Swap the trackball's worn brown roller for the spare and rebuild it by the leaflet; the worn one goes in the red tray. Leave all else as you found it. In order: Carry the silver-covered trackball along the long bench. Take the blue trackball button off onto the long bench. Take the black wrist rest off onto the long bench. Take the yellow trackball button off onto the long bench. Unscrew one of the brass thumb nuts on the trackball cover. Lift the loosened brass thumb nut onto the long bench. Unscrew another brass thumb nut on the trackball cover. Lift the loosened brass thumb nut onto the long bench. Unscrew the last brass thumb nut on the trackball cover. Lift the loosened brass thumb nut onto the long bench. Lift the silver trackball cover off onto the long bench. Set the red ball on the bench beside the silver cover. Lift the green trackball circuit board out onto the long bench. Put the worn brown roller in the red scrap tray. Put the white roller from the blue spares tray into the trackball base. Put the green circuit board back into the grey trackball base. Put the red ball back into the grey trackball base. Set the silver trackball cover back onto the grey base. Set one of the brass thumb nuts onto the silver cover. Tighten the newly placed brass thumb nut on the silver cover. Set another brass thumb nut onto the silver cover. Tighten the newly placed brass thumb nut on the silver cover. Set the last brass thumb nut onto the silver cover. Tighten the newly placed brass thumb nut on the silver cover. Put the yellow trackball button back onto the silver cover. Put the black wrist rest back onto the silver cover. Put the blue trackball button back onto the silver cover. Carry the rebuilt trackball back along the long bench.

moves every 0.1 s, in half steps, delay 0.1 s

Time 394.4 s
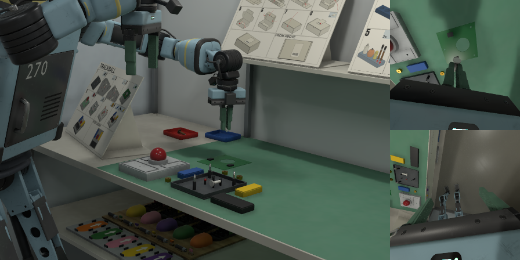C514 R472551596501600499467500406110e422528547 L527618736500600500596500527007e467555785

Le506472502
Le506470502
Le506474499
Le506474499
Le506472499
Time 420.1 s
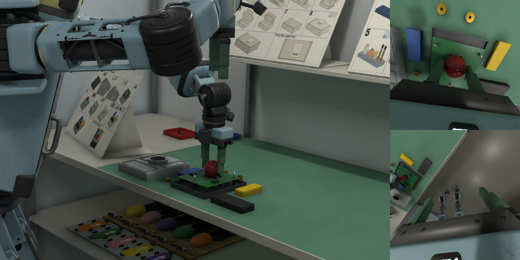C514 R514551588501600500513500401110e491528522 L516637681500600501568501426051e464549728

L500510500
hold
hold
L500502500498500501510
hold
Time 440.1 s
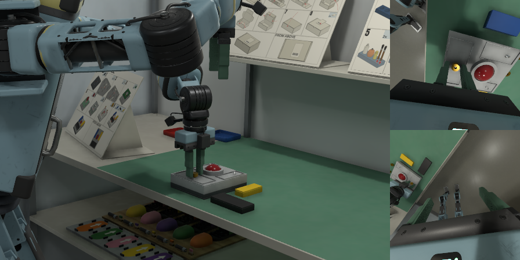C514 R514550588501600500513500401110e491528522 L502635669500600500556500583027e463550729

L498502501500382500500e496512502
L500500500499382498500
L502500499499380498500
L500500500499380498500
L500500500499382498500e496512502
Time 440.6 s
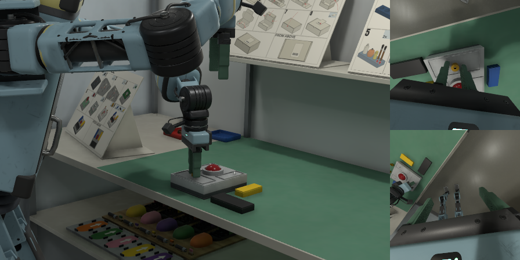C514 R514551588501600500513500401110e491528522 L502635669500600500460500592027e462553729

L500500500499382498500
L500500500500380500500
L500500500498386501485e494514501
L500500500499426498500
L500500500500480500500
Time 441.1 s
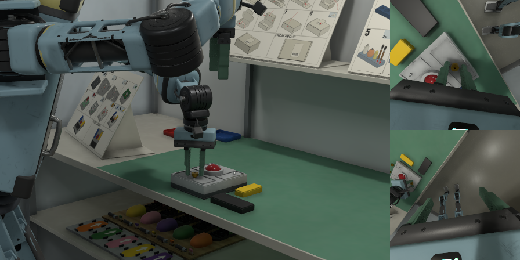C514 R514550588501600500513500401110e491528522 L502635669500600500400500506023e460557730

L500500500500542500500
L500500500500592500500
L500500500501614502500
L500500500501620502500e509480496
L500500500501620502500
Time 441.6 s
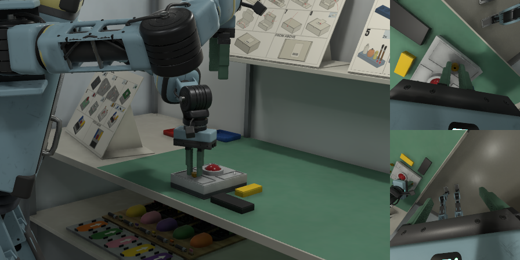C514 R514551588501600500513500401110e491528522 L502635669500600500412500548018e461556730

L500500500503618501500
L500500500502618499500
L501500497500620500500e507482497
L501500497501620502500
L501500497501620502500
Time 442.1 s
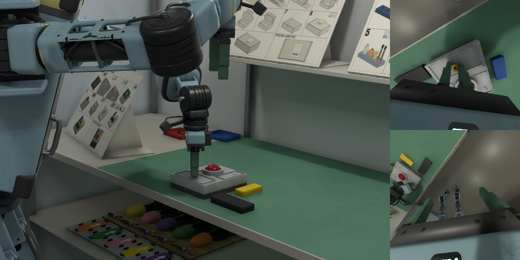C514 R514550589501600500513500401110e491528522 L502635669500600500516500599018e463551729

L501500497500618500500
L501500497500618500500e507484497
L500500496501620502500
L500500496501620502500
L500500496499620503500
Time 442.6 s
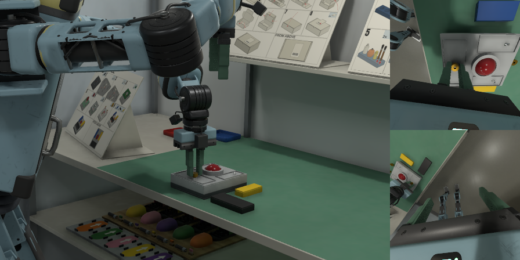C514 R514551589501600500513500401110e491528522 L502635670500600501592500539018e464548728

L498500496499620503500e505486496
L498500496498618501500
L498500496501618502500
L498500496501620502500
L498500496501620502500e506486493
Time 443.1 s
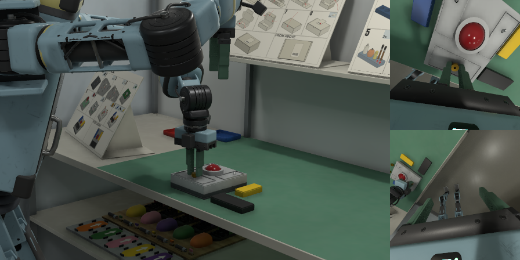C514 R514551588501600500513500401110e491528522 L503635670500600501575500434018e465545727

L498502496501620502500
L498502496501618502500
L498502496501618502500
L499502498501614502500
L499502498501574502500
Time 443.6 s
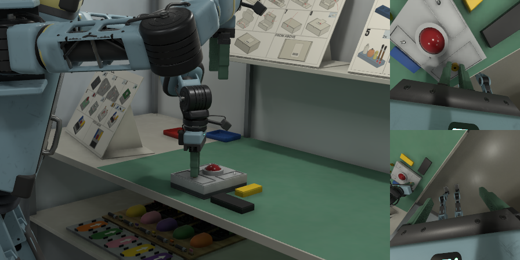C514 R514551588501600500513500401110e491528522 L503635669501600500474500403018e466542726

L499500498501528502500
hold
hold
L499500498499450498510e500498500
L497500499499402498509
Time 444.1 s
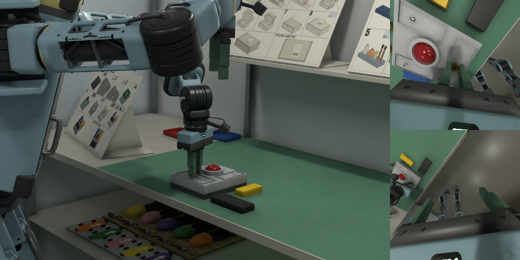C514 R514551588501600500513500401110e491528522 L503635669500600501444500417018e467542726

L498500501499382498500
L500502500497380499500e497510503
L501500502497382499500
L501500502500382500500
L500500500500380500500
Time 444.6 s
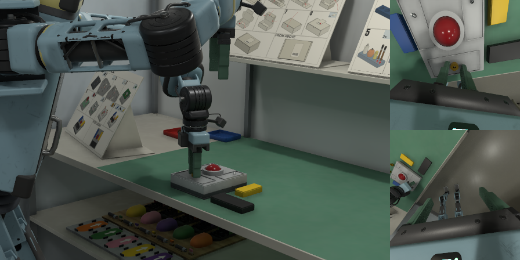C514 R514551588501600500513500401110e491528522 L502635669500600500542500409027e466543727

L500500500499380498500e497508503
L500500500499382498500
L500500500499382498500
L500502500499380498500
L500500500499380498500e495510503
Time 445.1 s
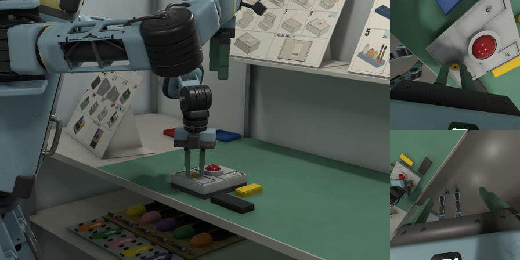C514 R514550588501600500513500401110e491528522 L502635669500600500600500498027e465547728

L498500501499382498500
L500500500499382498500
L500502500497382499500e497514503
L502500499499380498500
L500500500500380500500
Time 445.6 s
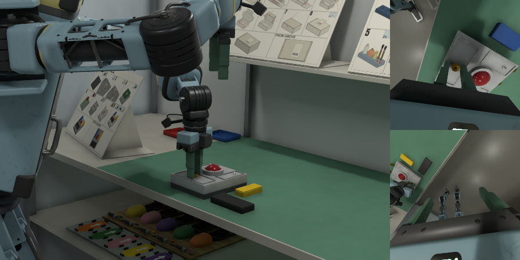C514 R514551588501600500513500401110e491528522 L502635669500600500535500593027e463551729

L500500500499382498500
L500500500499382498500e494510501
L500500500499382498500
L500500500500380500500
L498504501500388500485
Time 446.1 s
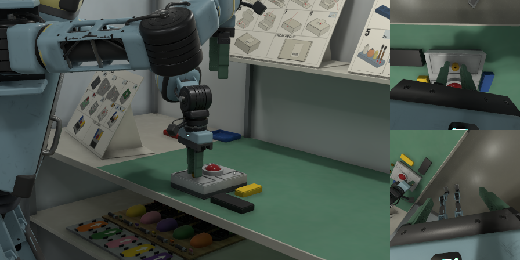C514 R514550588501600500513500401110e491527522 L503635669501600500440500580027e461554729

L502500499499432498500e499506503
L500500500500486500500
L500500500500548500500
L500500500501596502500
L499500498501616502500
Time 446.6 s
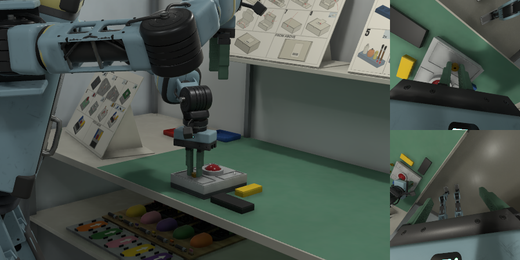C514 R514550588501600500513500401110e491528522 L502635669500600500415500553017e461556730

L499500498501618502500e507480497
L499500498501618502500
L499500498501620502500
L499500498501620502500
L501500497501620502500e507482497
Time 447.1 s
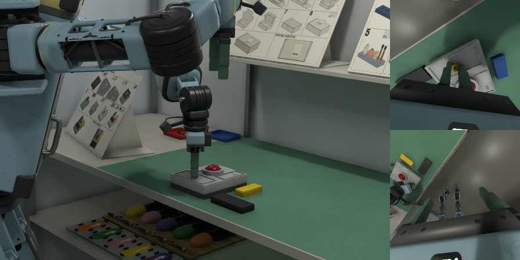C514 R514551589501600500513500401110e491528522 L502636669500600500520500598017e463551729

L501500497501618502500
L501500497500618500500
L498500496500620500500
L498500496501620502500e506484495
L498500496501620502500
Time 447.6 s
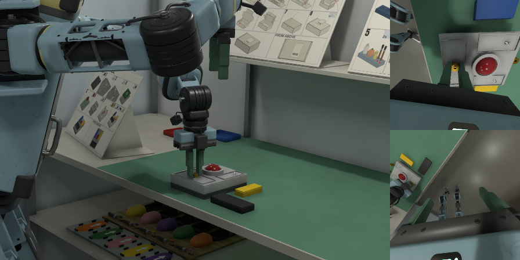C514 R514551589501600500513500401110e491528522 L502636670501600501597499525017e464547728

L498500496501618502500
L498500496499618503500
L498500496499620503500e506486493
L498500496501620502500
L498500496501620502500
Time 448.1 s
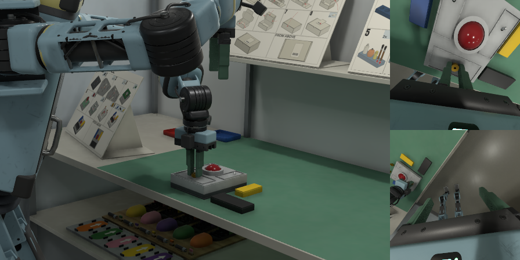C514 R514550589501600500513500401110e491528522 L503636670501600500565500424017e465544727

L498500496501618502500
L498500496501618502500
L498500496503620501500e507486492
L499500498503612501500
L499500498501570502500
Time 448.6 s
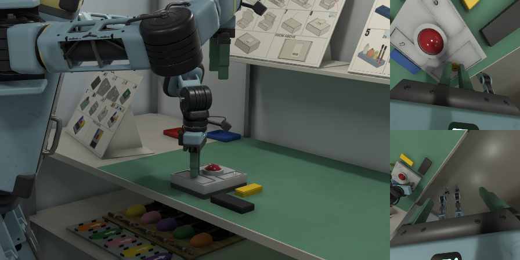C514 R514551589501600500513500401110e491528522 L503636669500600500471500404017e466542726

hold
L499500498500504500500
hold
L499500498500492500510
L499500498500454500500
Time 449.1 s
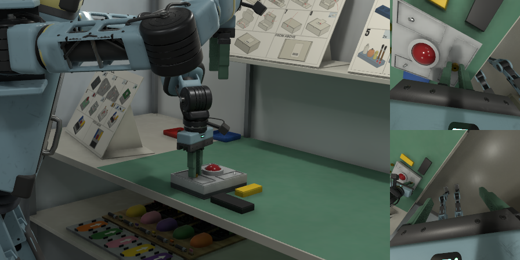C514 R514550588501600500513500401110e491528522 L503636669500600500443500418018e467541725

L498500501500414500500
L499500503499394498500e497506503
L500500500499390498500
L500500500499390498500
L500500500499390498500
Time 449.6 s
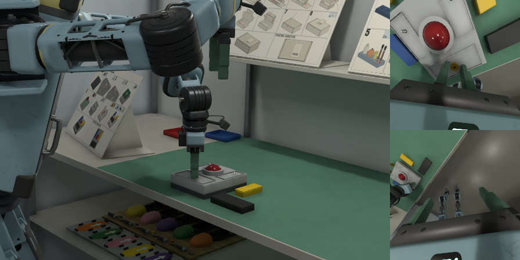C514 R514551588501600500513500401110e491528522 L502636669500600500523500403027e466543726

L500500500499390498500e497506503
L500500500497390499500
L500500500498390501500
L500500500500390500500
L500500500499392498500e496508502
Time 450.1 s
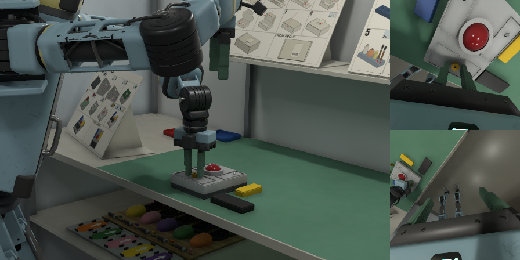C514 R514551588501600500513500401110e491528522 L502636669500600500592500461027e465546727

L500500500499392498500
L500500500499390498500
L498502501499390498500
L500500500499390498500e497508503
L500500500500392500500
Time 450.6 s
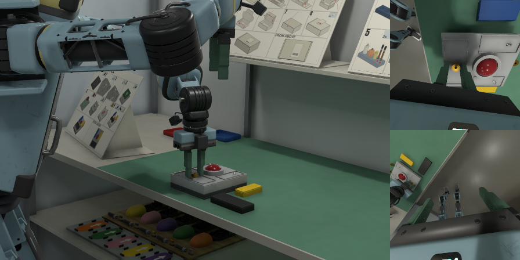C514 R514551588501600500513500401110e491528522 L502636669500600500575500567027e463549728

L500500500500392500500
L500500500499390498500
L500500500499390498500e495510503
L500500500499390498500
L502500499499390498500
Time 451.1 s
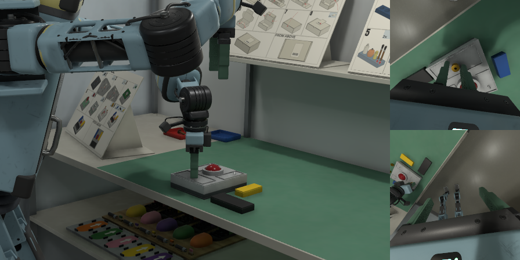C514 R514550588501600500513500401110e491528522 L502635669500600500482500598027e462553729

L500502500500390500500e495514503
L500500500500390500500
L500500500499400498485
L500500500499438498500
L500500500500486500500
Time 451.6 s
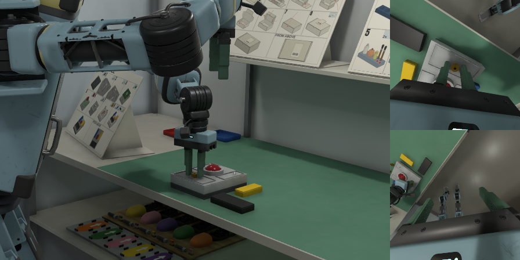C514 R514551588501600500513500401110e491528522 L502636669500600500411500546020e461556729

L500500500500546500500e506488499
L500500500501592502500
L500500500501610502500
L500500500500614500500
L500500500500614500500e507482497
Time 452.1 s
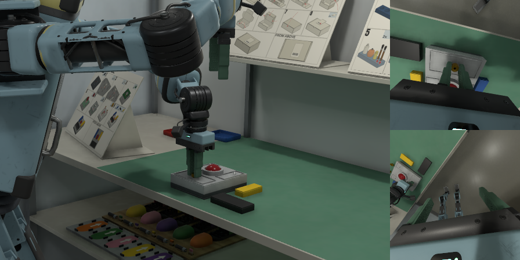C514 R514550588501600500513500401110e491528522 L502636669500600500451500587017e462554729

L502500499501614502500
L501500497501614502500
L501500497500614500500
L501500497500614500500e506484495
L501500497500614500500
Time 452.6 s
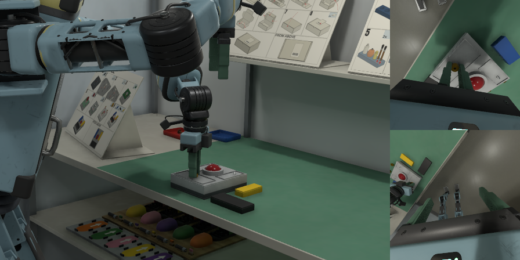C514 R514550589501600500513500401110e491528522 L502636670500600500543500590017e463550729

L500500496500614500500
L500500496501614502500
L500500496501614502500
L500500496501614502500e506484495
L497500495498616501500
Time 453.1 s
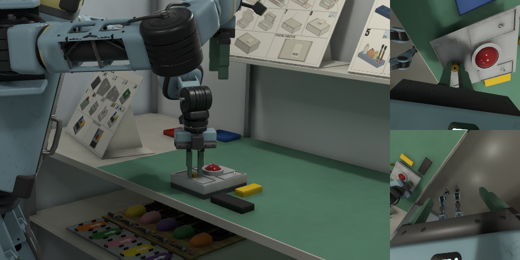C514 R514551589501600500513500401110e491528522 L502636670500600501600500495017e465546727

L497500495499616503500
L497500495501614502500
L497500495501614502500e506486493
L497500497501614502500
L500500500500496500500
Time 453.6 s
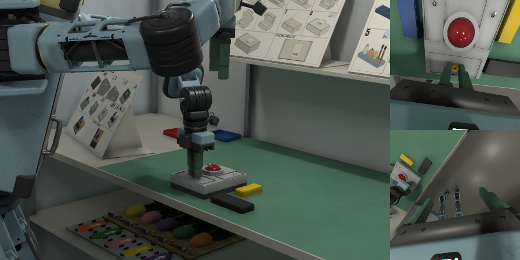C514 R514550589501600500513500401110e491528522 L503636669500600500543500410018e466543726

hold
hold
hold
hold
L499500498500534500500
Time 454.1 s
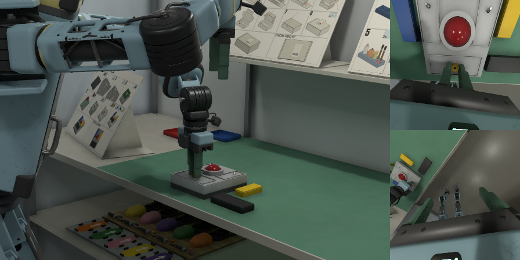C514 R514551588501600500513500401110e491528522 L503636669500600501554500416017e465544727

L498500496501570502500
L498498496501584502500
L501498497500586500500
L503498497500588500500
L501498497500582500500e506488495
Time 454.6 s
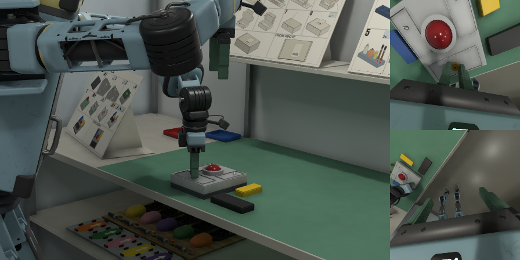C514 R514551589501600500513500401110e491528522 L502636669500600500501500400019e466543726

L501498497500550500500
hold
hold
L499498498498502501500
hold
